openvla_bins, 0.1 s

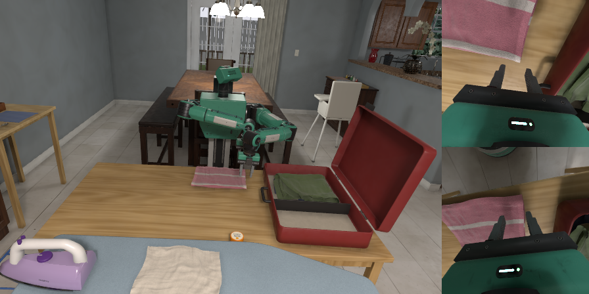R 132 70 1675, -12 91 40, 99 10 6, 46. L 133 146 1509, -11 91 40, 99 10 4, 45. Base. Camera 1633, 6 -91 -41

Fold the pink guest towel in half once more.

128 134 130 128 128 128 107 127 133 131 128 128 128 103 128 128 128
